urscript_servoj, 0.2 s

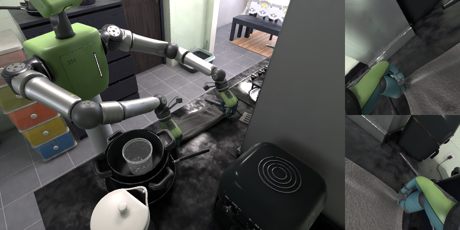R joints 86 -2 -113 82 53 -80 115, 549 83 884, 0 0 -100, 94 -34 0, 2, tips 14 36 124, 22 53 126, 4 54 125, -13 54 122, -29 55 110. L joints 53 52 -55 68 76 -49 -12, 662 404 885, 1 0 -100, -95 32 -1, 4, tips 15 -37 124, 20 -55 126, 4 -56 125, -13 -54 122, -29 -56 110. Camera 917 -414 1659, -44 58 -69, 81 59 -3
servoj([1.5063, -0.0296, -1.9771, 1.4347, 0.9239, -1.3892, 2.0145]) # right
rq_move(249) # right
set_thumb([0.014, 0.036, 0.124]) # right
set_index([0.022, 0.053, 0.126]) # right
set_middle([0.004, 0.054, 0.125]) # right
set_ring([-0.013, 0.054, 0.122]) # right
set_little([-0.029, 0.055, 0.110]) # right
servoj([0.9237, 0.9042, -0.9575, 1.1799, 1.3192, -0.8511, -0.2133]) # left
rq_move(246) # left
set_thumb([0.015, -0.037, 0.124]) # left
set_index([0.020, -0.055, 0.126]) # left
set_middle([0.004, -0.056, 0.125]) # left
set_ring([-0.013, -0.054, 0.122]) # left
set_little([-0.029, -0.056, 0.110]) # left

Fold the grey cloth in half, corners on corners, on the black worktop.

servoj([1.5062, -0.0288, -1.9773, 1.4359, 0.9226, -1.3882, 2.0152]) # right
rq_move(191) # right
set_thumb([0.015, 0.026, 0.125]) # right
set_index([0.021, 0.069, 0.125]) # right
set_middle([0.004, 0.066, 0.125]) # right
set_ring([-0.013, 0.068, 0.122]) # right
set_little([-0.029, 0.066, 0.110]) # right
rq_move(187) # left
set_thumb([0.015, -0.026, 0.124]) # left
set_index([0.021, -0.069, 0.126]) # left
set_middle([0.004, -0.068, 0.125]) # left
set_ring([-0.013, -0.068, 0.122]) # left
set_little([-0.028, -0.066, 0.109]) # left
